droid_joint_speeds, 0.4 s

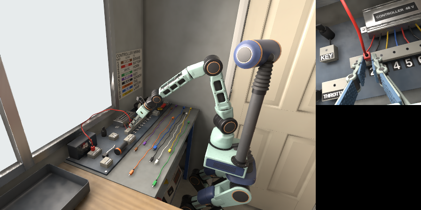R joints -33 16 -20 116 -12 14 26, 593 111 74, 59 1 -80, 1 -100 -1, 16. Torso joints 231. Base. Camera 47 1017 678, 35 -85 -40, -92 -39 3

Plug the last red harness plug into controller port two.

[0.01, 0.04, 0.01, 0.01, 0.01, -0.05, 0.00, 1.00, -0.001, 0.000, 0.000, 0.000]
